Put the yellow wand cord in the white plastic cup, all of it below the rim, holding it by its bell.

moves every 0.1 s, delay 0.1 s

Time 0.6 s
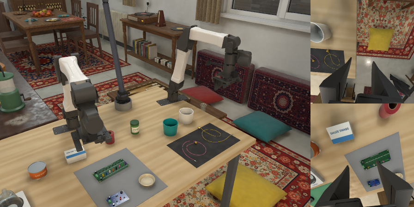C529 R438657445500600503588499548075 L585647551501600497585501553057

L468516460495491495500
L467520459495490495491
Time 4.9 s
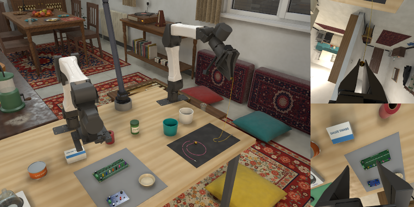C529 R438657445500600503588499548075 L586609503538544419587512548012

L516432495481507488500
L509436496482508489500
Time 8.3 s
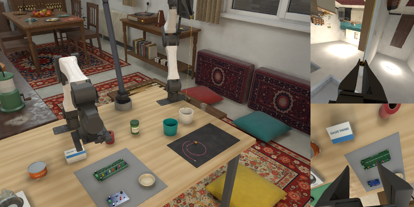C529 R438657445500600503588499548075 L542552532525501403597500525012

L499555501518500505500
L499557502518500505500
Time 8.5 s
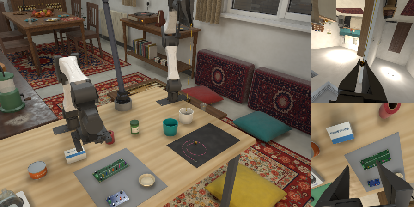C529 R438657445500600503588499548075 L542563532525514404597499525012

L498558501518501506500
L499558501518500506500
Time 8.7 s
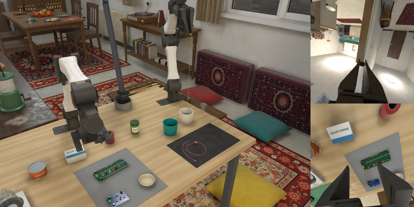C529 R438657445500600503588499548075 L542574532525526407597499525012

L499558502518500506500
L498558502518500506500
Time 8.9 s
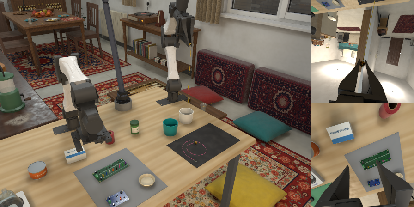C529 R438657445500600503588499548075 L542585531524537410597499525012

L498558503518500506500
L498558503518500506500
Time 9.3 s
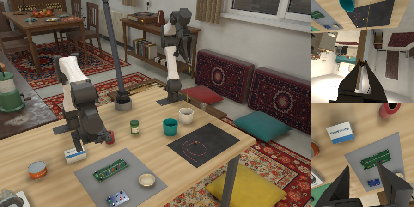C529 R438657445500600503588499548075 L542606531521558421597499525012

L499558501519500506500
L500558498519500506500
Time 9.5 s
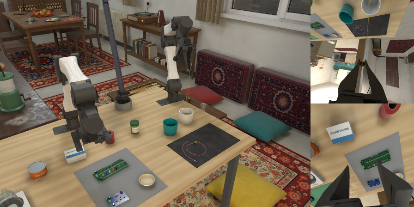C529 R438657445500600503588499548075 L542617532519567429597499525012

L501558497518500506500
L501557496518500506500
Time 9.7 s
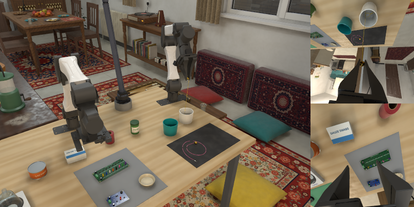C529 R438657445500600503588499548075 L542627531517577438597499525012

L501556497518500505500
L500556498517500505500
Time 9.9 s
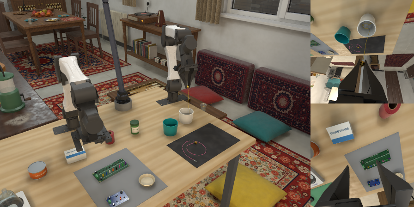C529 R438657445500600503588499548075 L542638531514584448597499525012

L500556500517500505500
L500551500517500505500
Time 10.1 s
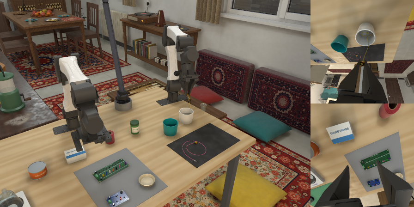C529 R438657445500600503588499548075 L542648531512590458597499525012

L500544501515500505500
L500534501510500504500
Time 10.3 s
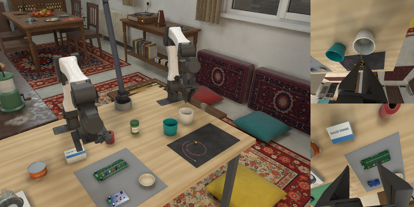C529 R438657445500600503588499548075 L542657530509594468597499525012

L500524502506501503500
L500514501
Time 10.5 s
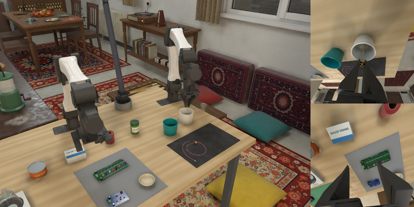C529 R438657445500600503588499548075 L542663531508596473597499525012

L500509501
L500506501501500501500
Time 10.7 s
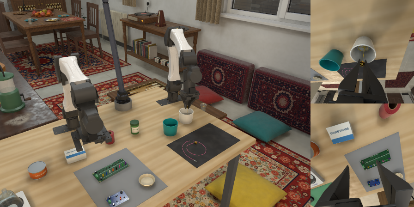C529 R438657445500600503588499548075 L542664531507596474597500525012

hold
L499504500
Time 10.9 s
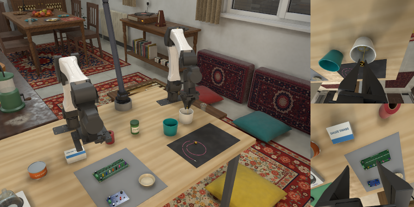C529 R438657445500600503588499548075 L542665531507596474597500525012

hold
hold
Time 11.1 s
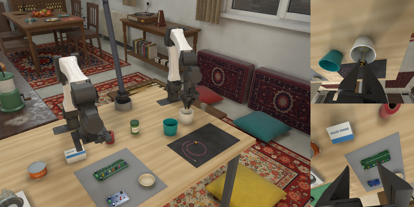C529 R438657445500600503588499548075 L542665531507596474597500525012

L499510501
L499518502
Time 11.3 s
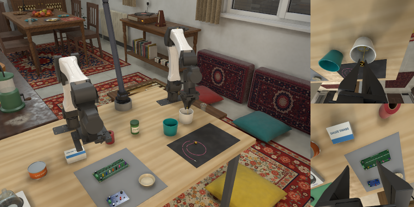C529 R438657445500600503588499548075 L542665531507596474597500525012

L499525504
L498528503
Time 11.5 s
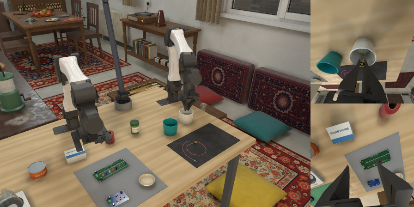C529 R438657445500600503588499548075 L542668531507596474597500525012

L498527502
L499522501
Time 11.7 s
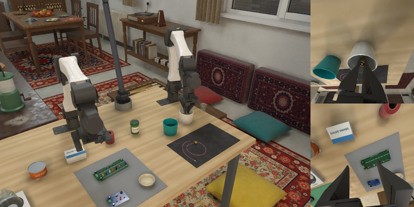C529 R438657445500600503588499548075 L542673532507596475597500525012

L499515501
hold
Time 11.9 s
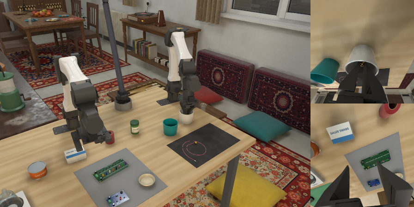C529 R438657445500600503588499548075 L542676532507596474597500525012

hold
hold
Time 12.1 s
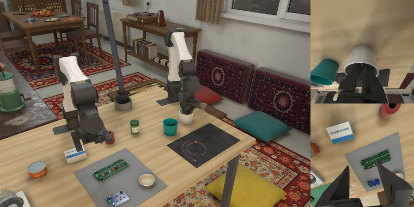C529 R438657445500600503588499548075 L542677532507596474597500525012

L499504502501500501510
L499504502501500501508
hold
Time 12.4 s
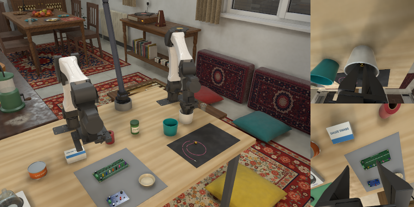C529 R438657445500600503588499548075 L542677532507596474597500525012

hold
L499499502
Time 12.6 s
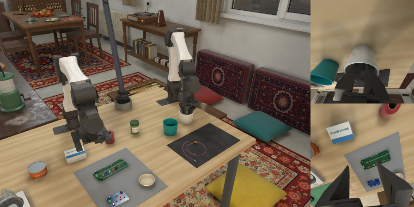C529 R438657445500600503588499548075 L542677532507596474597500525020

L499490502
L499475501
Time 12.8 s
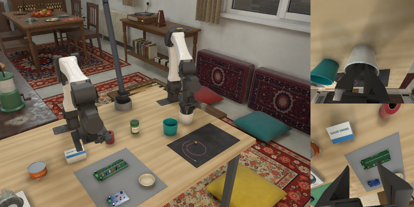C529 R438657445500600503588499548075 L542677532507596474597500525020

L500458498
L500446498497500500517
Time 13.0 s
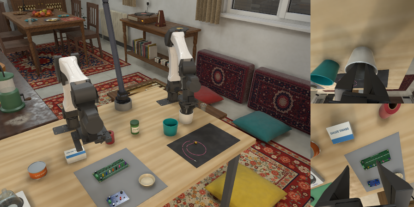C529 R438657445500600503588499548075 L542674533506597477597500525020

L499443503
L497449509498500500539
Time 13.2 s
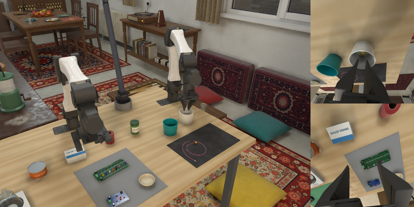C529 R438657445500600503588499548075 L542665533507597476597500525020

L495456514
L496466515499500501516
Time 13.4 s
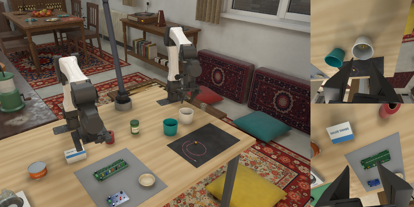C529 R438657445500600503588499548075 L541655534507597475597499524059

L496476513
L496485509499500500500
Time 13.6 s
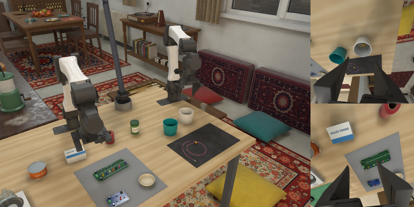C529 R438657445500600503588499548075 L541649537507597476597500525075

hold
hold
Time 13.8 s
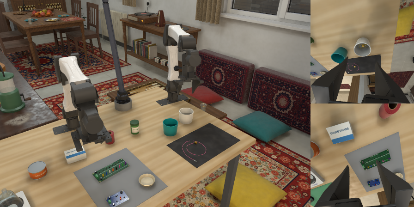C529 R438657445500600503588499548075 L540647539506597476597500524075

hold
hold
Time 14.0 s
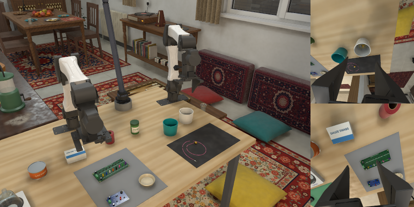C529 R438657445500600503588499548075 L540646539506597476597500524075

hold
hold
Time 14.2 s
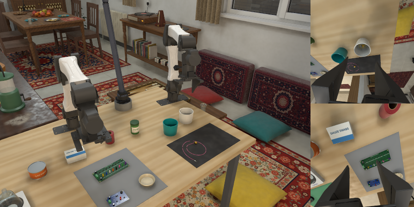C529 R438657445500600503588499548075 L540646539506597476597500524075

hold
hold
